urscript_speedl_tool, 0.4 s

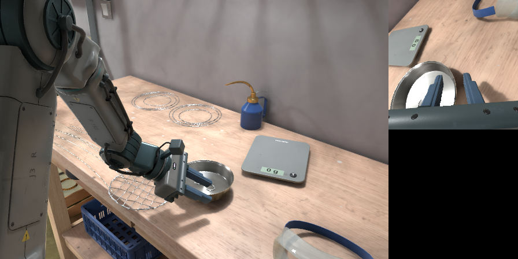R 22 471 605, 78 61 15, -6 31 -95, 34. Camera 527, 0 46 89, 100 1 0

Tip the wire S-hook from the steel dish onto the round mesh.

speedl(in_tool([-0.035, 0.000, 0.029, 0.00, 0.00, 0.00]), a=5)
rq_move(176)
